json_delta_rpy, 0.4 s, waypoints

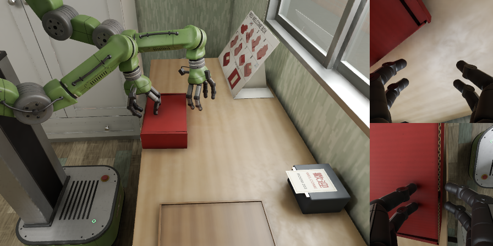R 448 3 80, 22 0 -98, -98 3 -22, 45, tips 18 -31 147, 18 30 146, -18 30 146, -18 -32 146. L 665 75 66, 17 -15 -97, 61 79 -1, 81, tips 18 48 147, 18 -48 147, -18 -48 146, -18 48 146. Base. Camera 563 -742 646, 3 76 -65, 100 -4 0

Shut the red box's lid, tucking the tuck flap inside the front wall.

{"right": {"position": {"x": 4.8, "y": -5.2, "z": 20.0}, "rotation": {"roll": -0.4, "pitch": -0.1, "yaw": 0.0}, "grip": 0.23, "thumb": {"thumb_x": 0.0, "thumb_y": 10.3, "thumb_z": 0.0}, "index": {"index_x": 0.0, "index_y": -9.4, "index_z": 0.0}, "middle": {"middle_x": 0.0, "middle_y": -9.8, "middle_z": 0.0}, "ring": {"ring_x": 0.0, "ring_y": 10.2, "ring_z": 0.1}}, "left": {"position": {"x": 5.0, "y": -0.2, "z": 25.0}, "rotation": {"roll": 0.0, "pitch": 0.1, "yaw": 0.2}, "grip": 0.74, "thumb": {"thumb_x": 0.0, "thumb_y": 7.2, "thumb_z": 0.0}, "index": {"index_x": 0.0, "index_y": -7.0, "index_z": 0.0}, "middle": {"middle_x": 0.0, "middle_y": -8.0, "middle_z": 0.0}, "ring": {"ring_x": 0.0, "ring_y": 8.0, "ring_z": 0.0}}, "base": {"forward": 0.5, "left": -0.5, "turn_left": 0.0}}
